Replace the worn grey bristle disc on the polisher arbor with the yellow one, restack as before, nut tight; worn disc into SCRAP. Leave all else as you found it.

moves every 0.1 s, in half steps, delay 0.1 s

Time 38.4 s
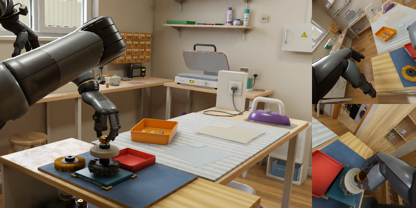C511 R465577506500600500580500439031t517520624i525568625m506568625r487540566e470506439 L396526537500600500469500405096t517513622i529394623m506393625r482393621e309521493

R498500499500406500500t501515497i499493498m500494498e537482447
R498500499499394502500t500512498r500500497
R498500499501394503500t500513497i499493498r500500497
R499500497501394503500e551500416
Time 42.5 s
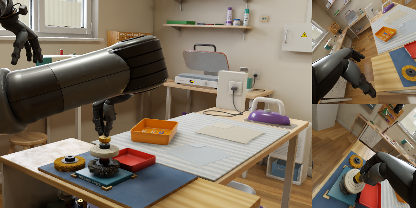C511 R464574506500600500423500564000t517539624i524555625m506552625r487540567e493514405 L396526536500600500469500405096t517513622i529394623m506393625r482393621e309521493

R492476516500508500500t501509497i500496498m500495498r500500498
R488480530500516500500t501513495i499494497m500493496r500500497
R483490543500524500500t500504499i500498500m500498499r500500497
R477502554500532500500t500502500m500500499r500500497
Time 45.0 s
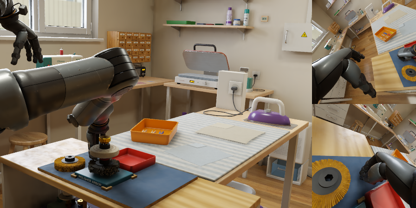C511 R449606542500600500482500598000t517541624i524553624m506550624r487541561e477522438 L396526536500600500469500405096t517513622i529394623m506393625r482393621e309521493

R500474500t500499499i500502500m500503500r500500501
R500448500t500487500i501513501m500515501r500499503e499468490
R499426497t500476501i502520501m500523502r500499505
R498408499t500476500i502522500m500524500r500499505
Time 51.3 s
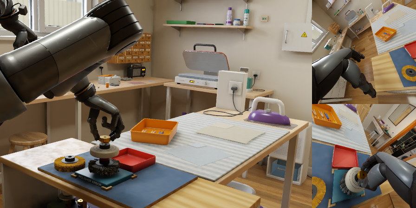C511 R464577507500600500592500539028t517525623i526569624m506570624r487541558e480499420 L396526537500600500469500405096t517513622i529394623m506393625r482393621e309521493

R501502498501412503500e536518429
R501502498501412503500
R501502498502412501500
R501502498502414501500
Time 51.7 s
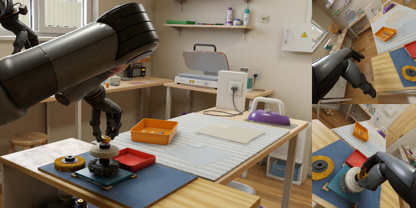C511 R463577506500600500550500587028t517525623i526569624m506570624r487542557e488502405 L396526536500600500469500405096t517513622i529394623m506393625r482393621e309521493

R503500499499418502500
R502500501499434502500e500498488
R500500500501452503500
R500500500502474501500
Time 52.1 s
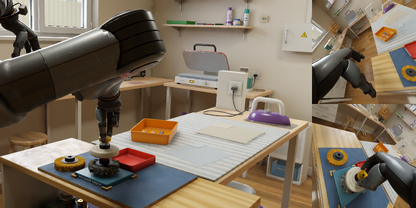C511 R464577506501600500493500600028t517525623i526569624m506570624r487542557e490505398 L396526536500600500469500405096t517513622i529394623m506393625r482393621e309521493

hold
R500500500500498500500
hold
hold
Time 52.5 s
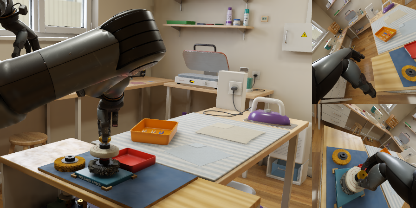C511 R464577506501600501481499598028t517525623i526569624m506570624r487542557e490505398 L396526536500600500469500405096t517513622i529394623m506393625r482393621e309521493

hold
R500498500
R500496500
R500492500
R500488500
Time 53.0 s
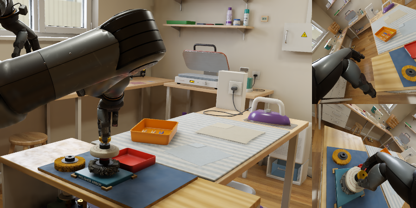C511 R464577506501600500481500598028t517525623i526569624m506570624r487542557e490505398 L396526536500600500469500405096t517513622i529394623m506393625r482393621e309521493

R500488500
R500488500
hold
hold
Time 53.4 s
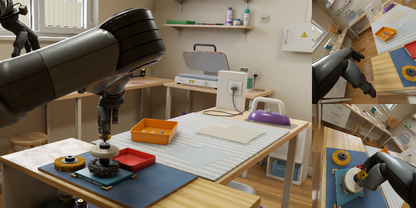C511 R464575506501600501481500598028t517525623i526569624m506570624r487542557e490504397 L396526536500600500469500405096t517513622i529394623m506393625r482393621e309521493

hold
R497488501
R497478505
R490474524
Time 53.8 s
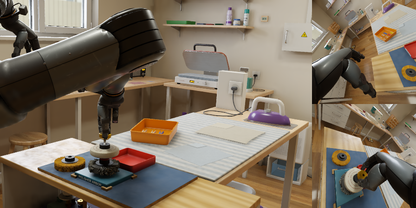C511 R464574506501600500481500598028t517525623i526569624m506570624r487542557e490504397 L396526537500600500469500405096t517513622i529394623m506393625r482393621e309521493

R482476545e483480548
R473488568e473478570
R466500587
R463510592
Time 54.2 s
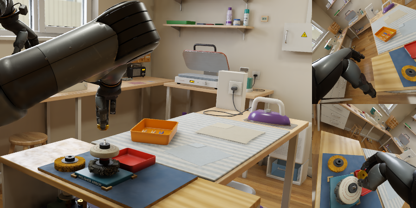C511 R460569515501600500481500598028t517525623i526569624m506570624r487542557e486501406 L396526536500600500469500405096t517513622i529394623m506393625r482393621e309521493

R464516590500500500500
R467534581t501519495i499492498m500491497r500501499
R473556568e463524576
R484576546e472528558
